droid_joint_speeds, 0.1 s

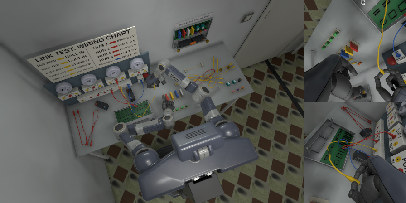R joints 2 72 -55 39 76 -84 -50, 592 3 182, -13 -15 -98, 15 97 -17, 0, tips 18 35 107, 19 55 108, 7 45 63, -10 43 56, -22 41 51. L joints 19 57 -99 114 4 -82 -86, 471 -31 229, 99 -17 0, 5 25 97, 16, tips 15 -25 124, 15 -69 125, 6 -43 74, -10 -41 66, -21 -39 59. Torso joints 691. Base. Camera 11 177 1474, 35 -9 -93, -32 -95 -3

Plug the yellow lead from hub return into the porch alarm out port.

[-0.01, 0.00, 0.00, -0.01, 0.00, 0.00, 0.00, 1.00, 0.000, 0.000, 0.000, 0.000, 0.000, 0.000, 0.000, 0.000, 0.000, 0.000, 0.000, 0.000, 0.000, 0.000, 0.000, 0.12, 0.02, -0.03, -0.13, 0.03, 0.23, -0.05, 0.83, 0.000, 0.000, 0.000, 0.000, 0.000, 0.000, 0.000, 0.000, 0.000, 0.000, 0.000, 0.000, 0.000, 0.000, 0.000, 0.000, 0.000, 0.000, 0.00]
